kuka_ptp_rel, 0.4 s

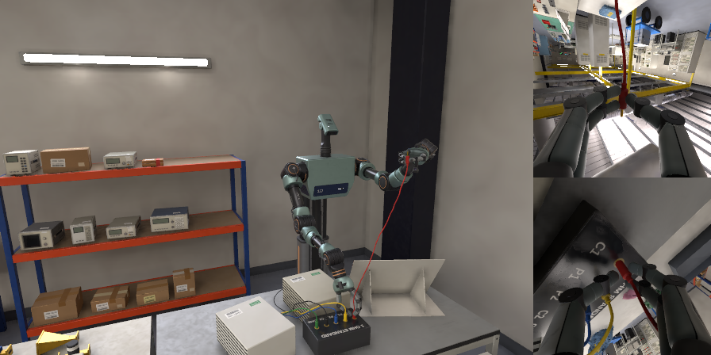R joints 36 2 51 9 -56 -52, 724 -234 116, 52 10 -85, 55 72 42, 10, tips 0 -13 144, 12 16 146, -12 11 145. L joints 79 -6 55 59 -70 -128, 756 -24 754, 50 -86 -9, 87 50 0, 6, tips 0 13 144, 12 -10 146, -12 -10 145. Torso joints 916. Base. Camera 1751 -940 939, -93 31 -19, 32 95 -2

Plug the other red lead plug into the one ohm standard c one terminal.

R: PTP_REL {A1 0.19, A2 -0.03, A3 -0.37, A4 -0.02, A5 0.14, A6 -0.02}
R: GRIP(27.2)
R: SET_thumb({thumb_x 0.0, thumb_y 0.6, thumb_z -0.2})
R: SET_index({index_x 0.0, index_y 1.6, index_z -0.4})
R: SET_middle({middle_x 0.0, middle_y 7.0, middle_z 0.2})
L: PTP_REL {A1 0.06, A2 0.05, A3 -0.23, A4 0.10, A5 0.06, A6 -0.13}
L: GRIP(0.0)
